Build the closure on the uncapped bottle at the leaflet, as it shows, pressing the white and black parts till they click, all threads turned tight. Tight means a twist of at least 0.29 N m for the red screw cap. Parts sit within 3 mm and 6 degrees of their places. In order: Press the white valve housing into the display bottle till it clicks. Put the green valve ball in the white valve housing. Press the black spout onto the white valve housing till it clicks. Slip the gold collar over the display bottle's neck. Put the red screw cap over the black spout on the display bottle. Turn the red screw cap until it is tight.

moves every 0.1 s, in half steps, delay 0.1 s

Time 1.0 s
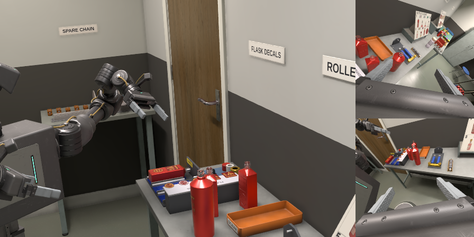C516 R408615516558551564572505431110e319615452 L473609640555549432438468428110e419614733

hold
R500496500 L500496500
R500488500e500488500 L500488500e500488500
R500474500e500474500 L500474500e500474500
R500462500e500462500 L500462500e500462500
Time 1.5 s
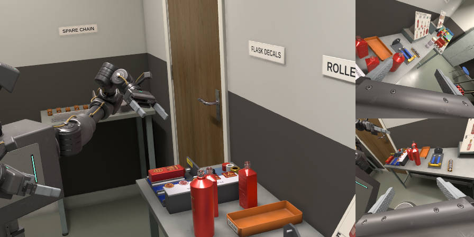C516 R408614516558551564572505431110e319614452 L473608640555549432438468428110e419613733

R499452501e501454501 L497452500e501454499
R499448501e501452501 L499448499e501452499
R500458500e500462500 L500458500e501460499
R500468500e500468500 L500468500e500468500
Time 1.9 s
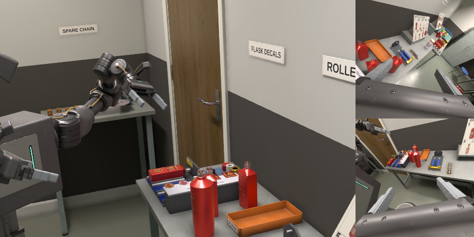C516 R408605516558551564572505431110e319605452 L473599640555549432438468428110e419604733

R500468500e500468500 L500468500e500468500
R500464500e500464500 L500464500e500464500
R499464499e500464500 L500462500e500462500
R500460500e500460500 L500460500e500460500
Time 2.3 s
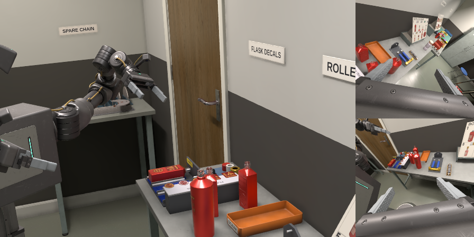C516 R408596516558551564572505431110e319598452 L473591640555549432438468428110e419597733

R500460500e500460500 L500460500e500460500
R500460500e500460500 L500460500e500460500
R500460500e500460500 L500460500e500460500
R500460500e500460500 L500460500e500460500
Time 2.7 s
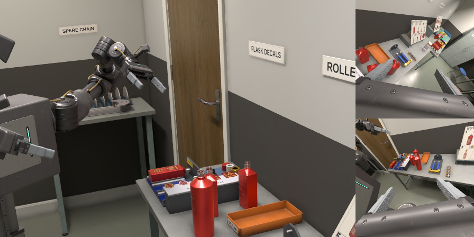C516 R408588516558551564572505431110e319590452 L473582640555549432438468428110e419588733

R500460500e500460500 L500460500e500460500
R500462500e500462500 L500462500e500462500
R500460500e500460500 L500460500e500462500
R500464500e500464500 L500464500e500464500
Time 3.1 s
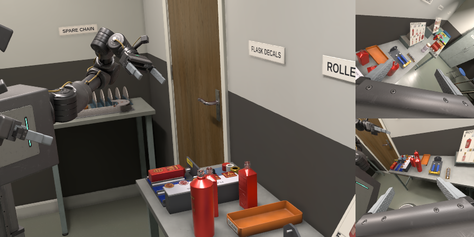C516 R408580516558551564572505431110e320582452 L473574640555549432438468428110e419580733

R500466500e499466499 L500466500e499466501
R499476499e497472497 L499474499e497472503
R499488499e496482499
Re500496500
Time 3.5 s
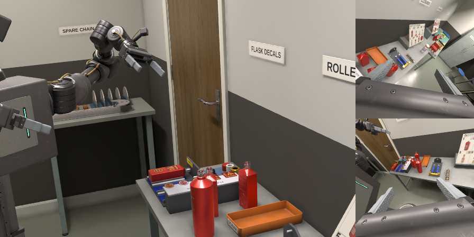C516 R408574516558551564572505431110e319575452 L473568639555549432438468428110e419573733

R500500500
hold
hold
hold
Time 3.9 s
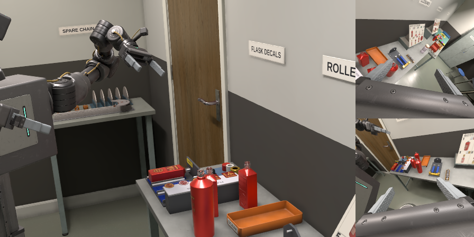C516 R408574516558551564572505431110e319574452 L473568639555549432438468428110e419573733

L499498501 B500500503
B500500508
B500500516
B500500524
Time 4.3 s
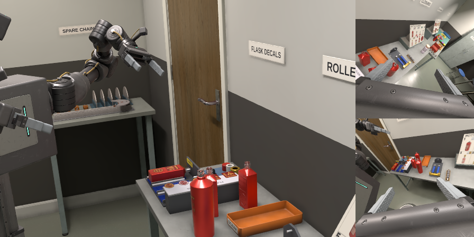C516 R409574517557551564573505432110e321574452 L473568641556549433439468427110e417573734

L500500503 B500500532
B500500538
R500498503 L500500503 B500500544
B500500550
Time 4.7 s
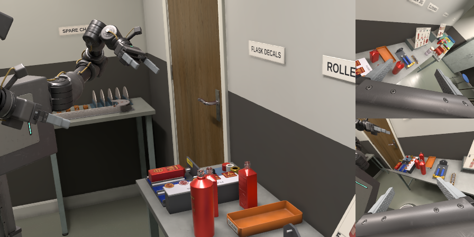C516 R417574525550551570579505439110e334574451 L468568655562549438447468421110e406573741

B500500556
R501500501 L499500501 B500500562
B500500568
R500500503 B500500572
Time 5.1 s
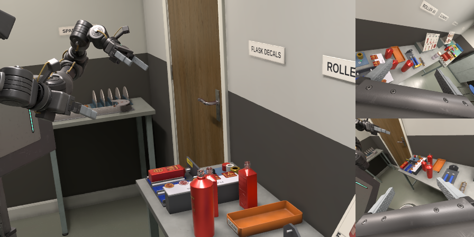C516 R430574540538551577588505454110e359574453 L458568677572549450461468414110e383573750

B500500575
L499498501 B500500579
B500500582
B500500583
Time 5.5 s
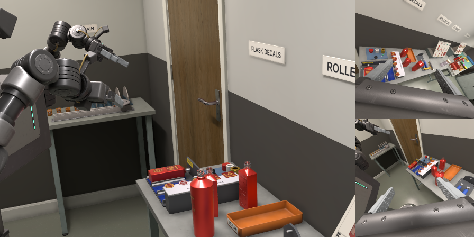C516 R441574560522551583596505472110e392574462 L442568700580549465479468408110e350573757

B500500586
B500500588
L499500501 B500500588
B500500586
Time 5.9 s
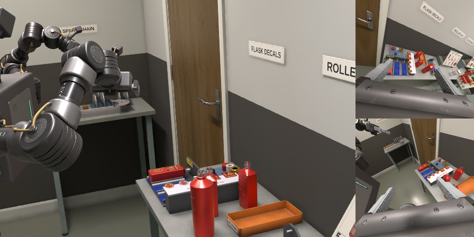C516 R450574591498551586600505500110e426574481 L411568726587549488505468405110e312573756

B500500586
B500500584
B500500581
B500500579
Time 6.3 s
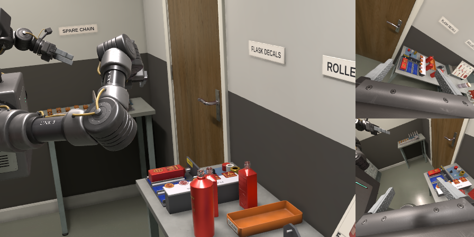C516 R450574620477551583597505524110e454574507 L379568741587549510528468410110e275573745

B500500576
B500500572
B500500565
B500500560
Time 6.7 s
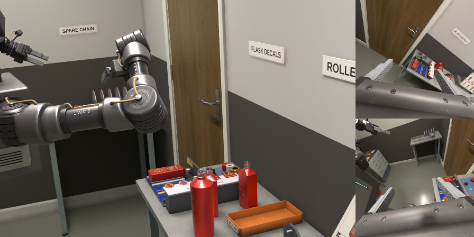C516 R444574645459551576589505545110e473574537 L348568747583549529547468418110e245573728

L503498497 B500500555
B500500549
B500500543
B500500536
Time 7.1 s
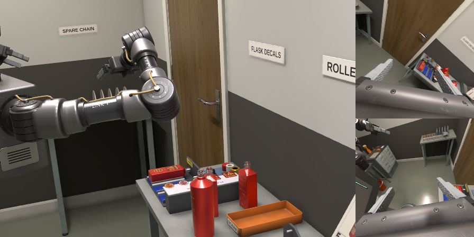C516 R436574661448551569581505558110e483574560 L326568748577549541560468426110e226573712

R501500499 B500500529
L503500500 B500500523
B500500515
R503500497 L504500499 B500500507
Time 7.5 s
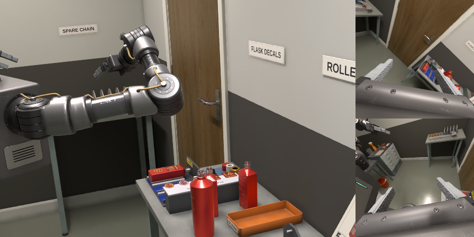C516 R431574669443551564576505565110e486574574 L315568747573549547565468431110e217573702

B505500501
B515500499
B529500499
R509504508 B542500500
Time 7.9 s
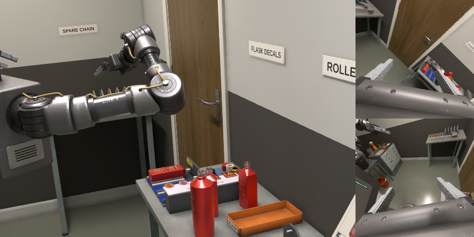C516 R433573671442551564576504565110e488574577 L316567748573548548566468432110e218573703

B553500500
B560500500
B563500500
B563500500
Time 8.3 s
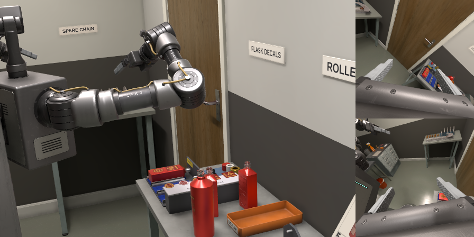C516 R451574688442551564576505565110e503574591 L334568765573549548566468432110e233573717

B558500500
B552500500
B542500500
B529500500
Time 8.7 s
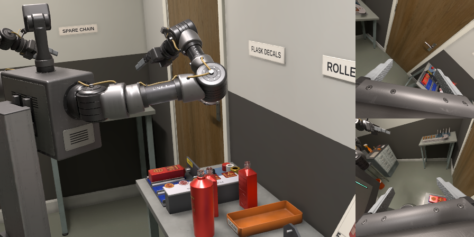C516 R469574704442551564576505565110e522574608 L352568781573549548566468432110e251572734

B516500499
B505500497
B500500490
B499500481
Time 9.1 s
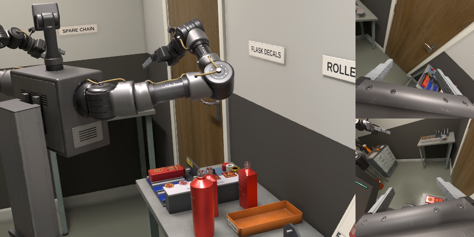C516 R473574708442551564576505565110e528574613 L357568786573549547566468431110e258572740

B499500471
R509502503 L510502504 B500500461
B500500452
B500500445
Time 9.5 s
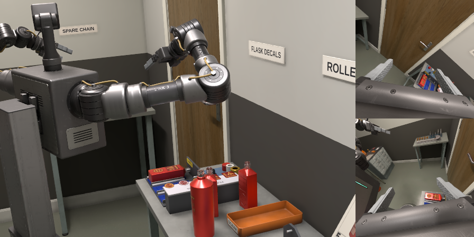C516 R478574698449551569582505557110e525574601 L370568786578549540559468426110e265573749

B500500439
R496498493 L496498496 B500500432
B500500427
L503500500 B500500422
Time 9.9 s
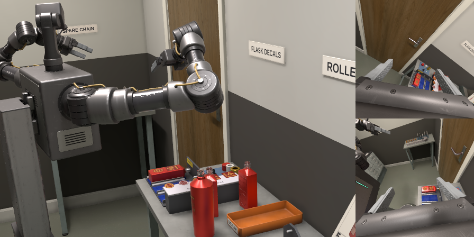C516 R486573677463551577591505541110e515574576 L396568785584549525544468416110e286572767

B500500419
B500500416
B500500417
B500500417
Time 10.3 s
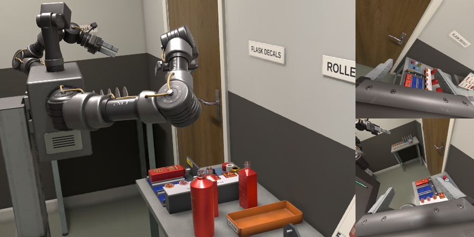C516 R492574650482551584598505518110e495574545 L430568776587549505523468408110e317572785

B500500417
L500500500 B500500420
B500500425
B500500430
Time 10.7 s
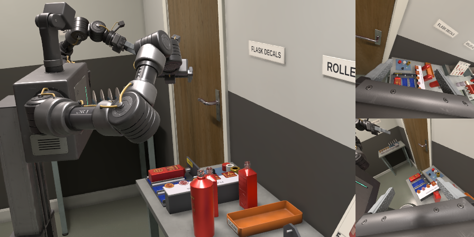C516 R489574623503551586600505494110e467574519 L459568759586549484500468405110e353572795

B500500435
B500500443
L497498503 B500500451
R500500503 L497500503 B500500459
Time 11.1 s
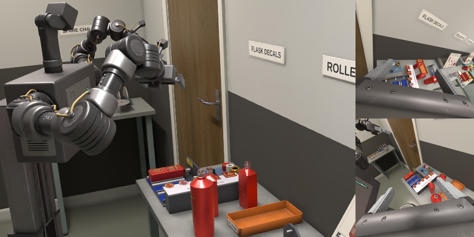C516 R484574602518551584597505476110e442574504 L479568742581549468483468407110e382572796

B500500468
B500500476
L500500503 B500500486
R500500503 L497500503
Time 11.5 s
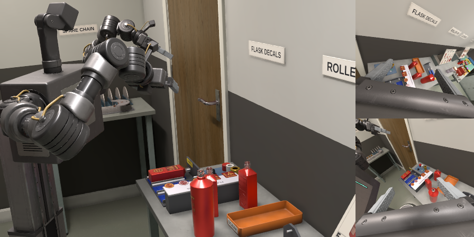C516 R480574593526551582594505468110e427574498 L487568733578549461475468409110e397572795

hold
hold
hold
hold
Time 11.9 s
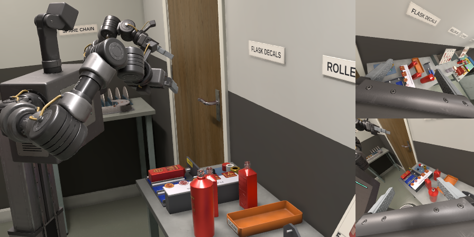C516 R479574593526551582594505467110e426574498 L487568733578549461474468409110e398573795

hold
R500510500503500497492 L504510499500502500460
R501524504506500497500 L511524500500506500460
R504548507511498494500 L523546500499512501460
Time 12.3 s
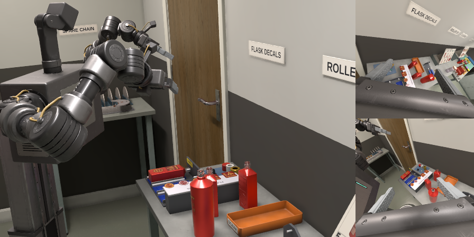C516 R480575593526550583594504467110e426575498 L488570733578549460473468409109e398573795

R509568511515496490500 L534564500499516501460
R510588513518498487500 L542582499499520501470
R509598514522500486500 L547592501500522503500
R509604514524504484500 L547598501500522503500
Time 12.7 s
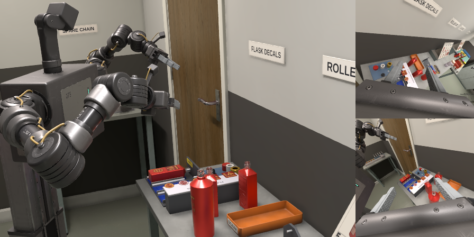C516 R481587595528540587595501469102e423590495 L494581733573549452464467412060e400581796

R509600514524508484500 L545596502499522501500
R510600513521512487500 L545594502499520501500
R510604513521514490500 L548598505500518500500
R513602513518518490500 L550598504503514500500e542508502
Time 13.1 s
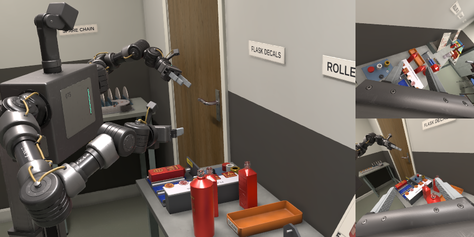C516 R483611599537520591593497463102e414614496 L505604733562550440450466420058e403585796

R513606513517520491500 L550600504503512500500e550510504
R513602510513524496500 L550596504504510501500
R513606510508526497500 L548598505506508500500
R513608510507528498500 L548600505508508500500
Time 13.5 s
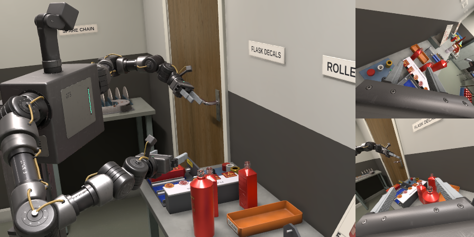C516 R486633601551509585586497449102e403633501 L516624734556551435443468424058e413586796

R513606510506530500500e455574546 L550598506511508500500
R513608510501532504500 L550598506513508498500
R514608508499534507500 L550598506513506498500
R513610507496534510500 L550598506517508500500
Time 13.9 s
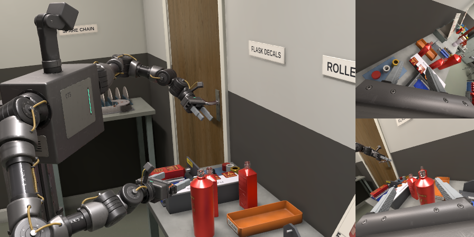C516 R489655603568507573573499432102e394649510 L526645735553556436438474426058e428586795

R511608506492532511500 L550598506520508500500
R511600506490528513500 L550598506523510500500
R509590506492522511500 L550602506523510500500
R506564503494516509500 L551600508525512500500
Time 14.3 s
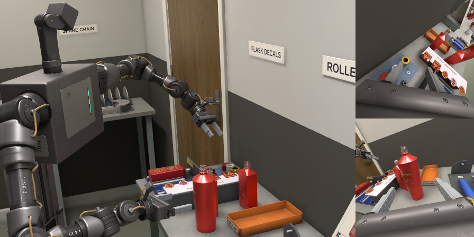C516 R491677604581517556557500418102e387661523 L536665736548564441433484428058e445588790

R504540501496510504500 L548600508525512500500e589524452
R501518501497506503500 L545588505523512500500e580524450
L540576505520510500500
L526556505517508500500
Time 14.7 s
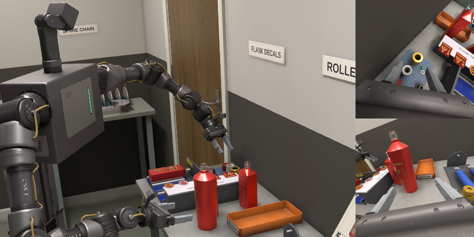C516 R492685605584521550551500414102e385665529 L546685738543574448426496433058e463593780

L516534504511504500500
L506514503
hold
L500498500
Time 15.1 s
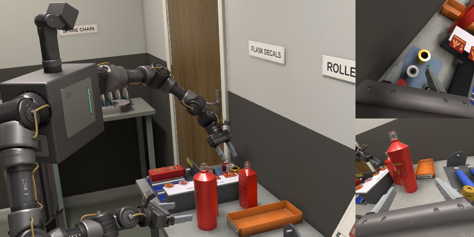C516 R492685605584521550551500414102e385665529 L549692738542577451424500435058e470597775

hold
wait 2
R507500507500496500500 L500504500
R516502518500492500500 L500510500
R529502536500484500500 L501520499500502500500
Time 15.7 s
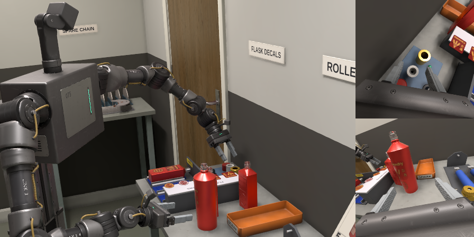C516 R492685605584521550552500414102e386665529 L549692738542577452425500434058e470597775

R542504552500478500500 L503530497
R555506564500476500500 L503540497
R562510571501476501500 L501544499
R562512566501484501500 L500540500
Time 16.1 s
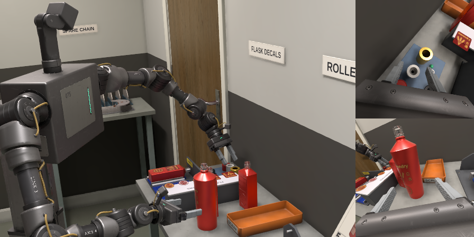C516 R500685615576521562563500423102e399664533 L550698738541577451424500435058e472601772

R557514559 L499534501
R549514550 L499530499
R542510541 L499526499
R531508528 L499518499
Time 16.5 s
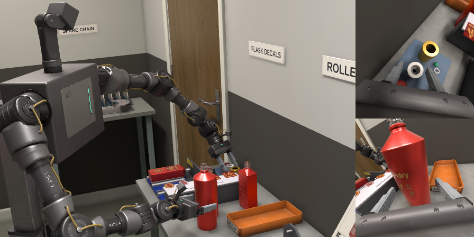C516 R513688628571520568569501428102e413664544 L550706738541577451424500435058e474606769

R521506518 L500512500
R509504508
R501500501
hold
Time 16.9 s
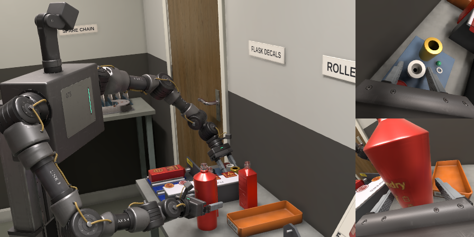C516 R518690633571520567569500427102e418664549 L550709738541577451424500435058e474609768

R500498500500500500469 L499500499500500500460
R500500500 L500500500500500500460
L500500500500500500460
L500500500500500500460
